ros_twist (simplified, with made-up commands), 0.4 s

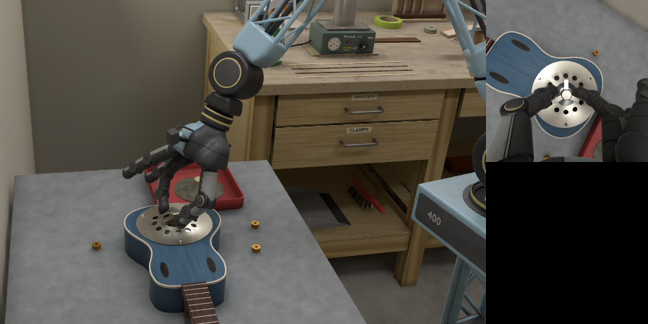R 597 -300 92, 45 8 -89, 27 -96 5, 32, tips 0 -30 176, 30 123 158, 0 26 178, -30 123 159. Camera 1017 730 780, -42 -78 -46, -89 45 7

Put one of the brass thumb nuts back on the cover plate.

twist: {linear: {x: -0.039, y: -0.003, z: 0.045}, angular: {x: 0.00, y: 0.00, z: 0.00}}
gripper: {position: 0.038}
thumb: {thumb_x: 0.000, thumb_y: -0.010, thumb_z: 0.000}
index: {index_x: 0.000, index_y: 0.000, index_z: 0.000}
middle: {middle_x: 0.000, middle_y: 0.012, middle_z: -0.002}
ring: {ring_x: 0.000, ring_y: 0.000, ring_z: 0.000}
